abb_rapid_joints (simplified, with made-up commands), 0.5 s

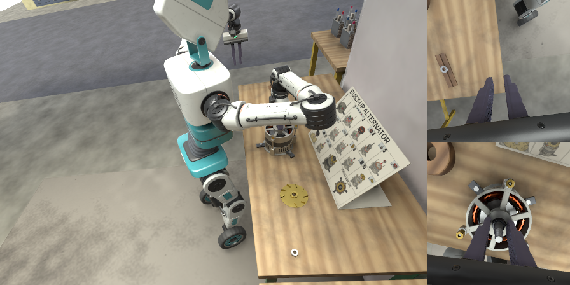R joints 111 48 -107 131 -80 81 96, 331 -172 139, 0 0 -100, -29 -96 0, 30. L joints 106 68 -82 119 -72 107 -57, 359 299 246, 0 0 -100, -93 36 0, 20. Torso joints 396. Base. Camera -141 -849 887, 15 69 -71, 91 -37 -16
T_ROB_R: MoveAbsJ [110.9,48.4,-106.7,130.8,-80.2,80.5,96.3], v10, fine, tool0;
T_ROB_R: g_MoveTo 29.7;
T_ROB_L: MoveAbsJ [106.2,67.8,-81.6,119.1,-72.4,107.1,-56.8], v10, fine, tool0;
T_ROB_L: g_MoveTo 20.1;
Set_torso [395.8];
Set_base [0.0,0.0,0.0];

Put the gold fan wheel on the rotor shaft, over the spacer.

T_ROB_R: MoveAbsJ [116.5,49.2,-100.5,124.8,-70.5,88.3,90.4], v150, fine, tool0;
T_ROB_L: MoveAbsJ [106.2,67.6,-81.6,119.0,-72.4,107.2,-56.8], v10, fine, tool0;
Set_base [0.0,-0.1,0.0];
